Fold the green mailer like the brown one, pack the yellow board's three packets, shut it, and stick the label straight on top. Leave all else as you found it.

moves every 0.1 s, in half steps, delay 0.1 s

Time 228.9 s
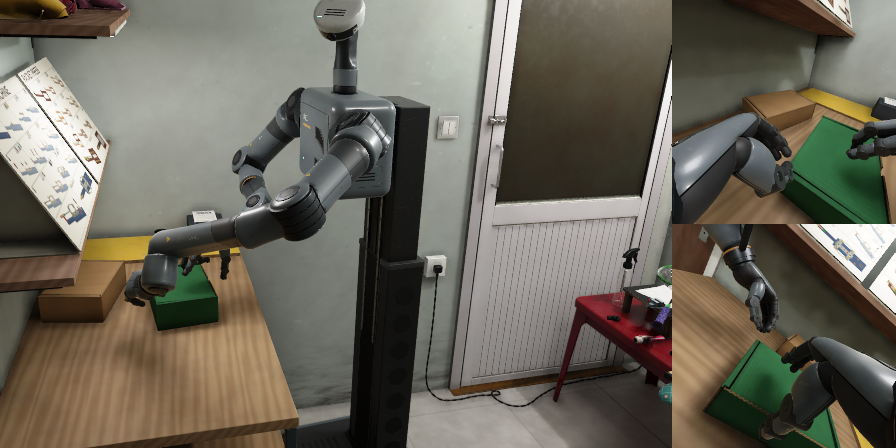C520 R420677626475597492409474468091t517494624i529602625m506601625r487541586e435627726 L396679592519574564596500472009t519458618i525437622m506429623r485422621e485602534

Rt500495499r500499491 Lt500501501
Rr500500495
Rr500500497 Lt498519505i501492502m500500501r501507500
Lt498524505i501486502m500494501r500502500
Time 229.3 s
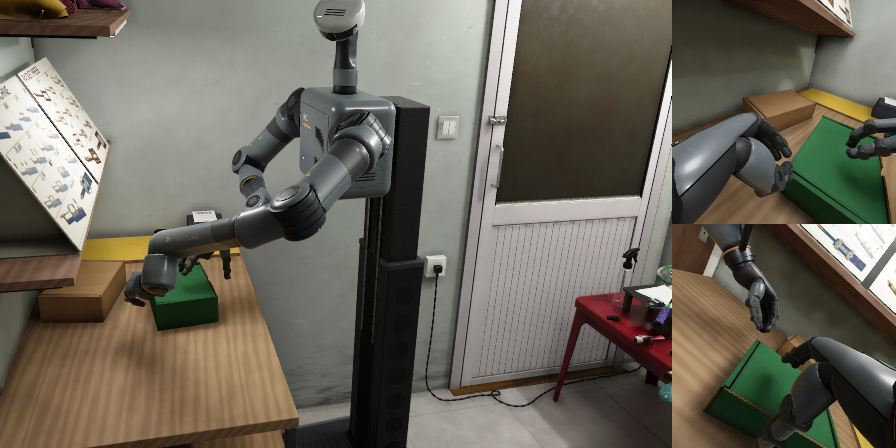C520 R420677626475597492409474468096t517487622i529602625m506607625r487539569e435627726 L395679592519574564596500472010t518459619i525437623m506429623r485422621e485602534

Lt499523504i501486502m500492501r500499500
R503498524502502504500t500505502i500497500m500494500 L502498502496504502500
R506498564505502512500t500511502i499491500m500489500 L506494504488512507500
R509498595509502519500t500511502i499490500m500489500e516466567 L510490507479516511500t500502500m500499500
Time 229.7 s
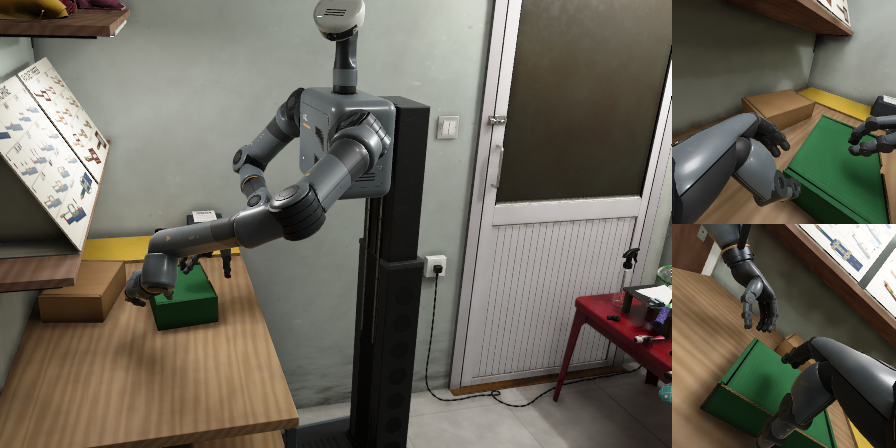C520 R420677629473596493409472468096t517489622i528599626m506604625r487540567e436627727 L396678592519576562595501470045t517484624i526422625m506422624r485422621e485601534

R510496603509502521500t500511501m500489500e516458569 L511488511477518513500
R512496603509504521500t500511500i499494499m500489500e520456567 L511490511477518513500
R510496601509504521500t500510500i499491500m500489500e524456564 L512492507477518511500
R510498601511504521500t500510500i499490500m500488500e526452564 L510492505477518511500
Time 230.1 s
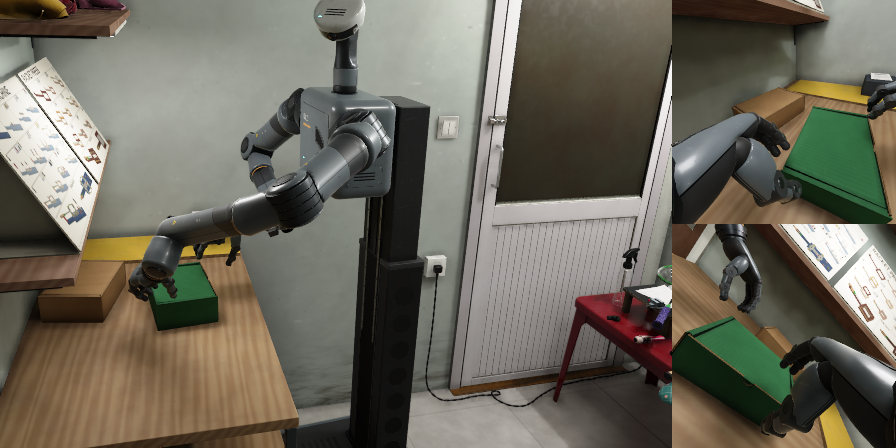C520 R422676651459591499414461468069t517504624i527589625m506590625r487540567e440619742 L398676593519587546590503457046t517485624i526422625m506421624r485422621e483595533

R510498601511502519500t500510500i499490500m500488500e527448556 L510492507479518511500
R510498601509502519500t500509500i499490500m500488500e525444550 L512490509479518511500
R510498603509504521500t500509499i500495499m500494499e524446543 L514492509477518511500
R510498601509504521500t500503500m500499500e524450535 L512492509477518511500
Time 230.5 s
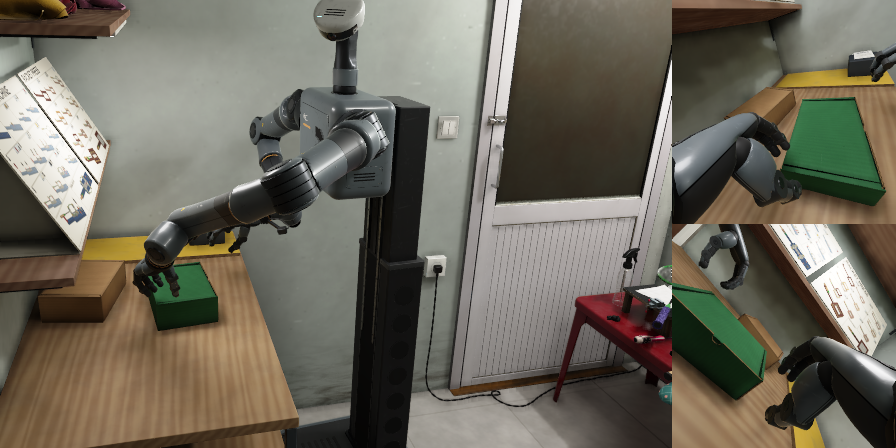C520 R423675673446584506420451466045t517515624i526576625m506576625r487540567e445607754 L400675594517594528583501445046t517485624i526422625m506421624r485422621e481588532

R510498601511504521500t500505499i500495499m500495499r500500499e522450533 L512492509479518511500
R508498601511504519500t499500500i500498500m500498500r500501500 L510492507479518513500
R508498601509504519500t500502499i500499500 L512494507479518513500
R510498601509504521500t500512498i500495500m500495499r500500499 L512492507479518511500
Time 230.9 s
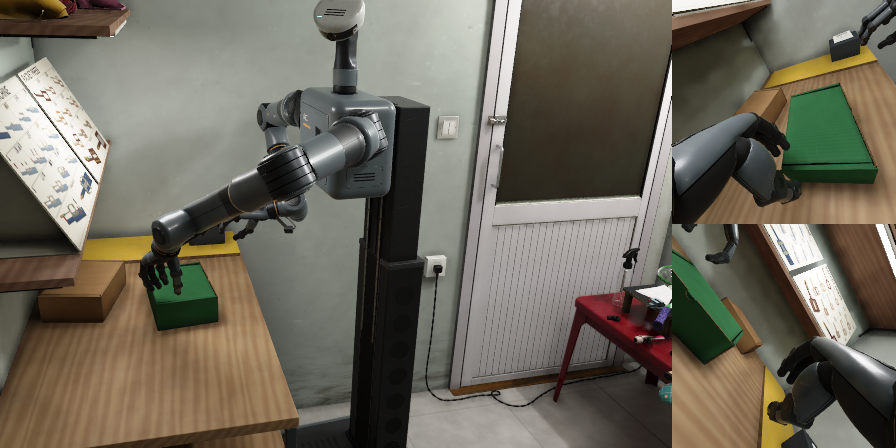C520 R425674696434574513427442464037t517519623i526573624m506572624r487540566e450596762 L402673595511599510575498434046t517485624i526422625m506421624r485422621e480582532

R510498601509502521500t500502500i500500501m500501500r500500501 L512492507477516511500
R508498601509502521500t500504500i500498500m500498500r500499500 L508494506481512509500
R508498601511504521500t500495501i500502500m500503501r500500501 L506498504492508504500
R506498599511504519500t500497501 L502500502498504502500
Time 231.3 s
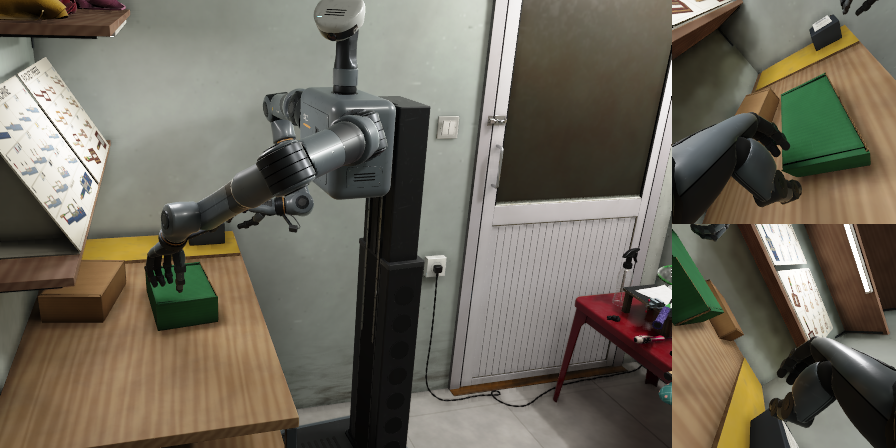C520 R427673718424562518436433462031t517524623i526571625m506571624r487540567e455589765 L404672596505600495568493427046t517485624i526422625m506421624r485422621e479579532

R503500594507504516500e502490502
R495502592505504512500e504490502
R485506583506502508500e504490502
R479510579504502504500
